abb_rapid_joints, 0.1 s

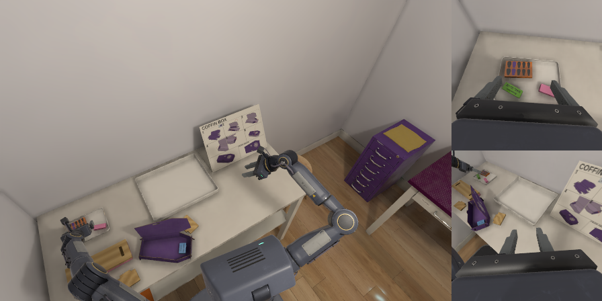R joints 91 44 111 93 142 -67 -32, 472 -340 325, 54 48 -69, 67 -74 0, 40. L joints 22 49 -5 66 22 17 131, 708 443 87, 70 1 -71, 2 -100 0, 104. Torso joints 451. Base. Camera -94 131 1319, 55 -34 -76, -50 -87 3
T_ROB_R: MoveAbsJ [91.0,44.0,110.7,92.8,141.9,-66.7,-32.3], vmax, fine, tool0;
T_ROB_R: g_MoveTo 40.0;
T_ROB_L: MoveAbsJ [22.2,49.2,-4.5,66.3,22.2,17.0,130.8], vmax, fine, tool0;
T_ROB_L: g_MoveTo 104.1;
Set_torso [450.6];
Set_base [0.0,0.0,0.0];

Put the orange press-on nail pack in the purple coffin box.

T_ROB_R: MoveAbsJ [91.0,44.0,110.8,92.8,142.0,-66.8,-32.4], vmax, fine, tool0;
T_ROB_L: MoveAbsJ [20.6,53.9,-8.5,57.1,21.5,20.4,135.8], vmax, fine, tool0;
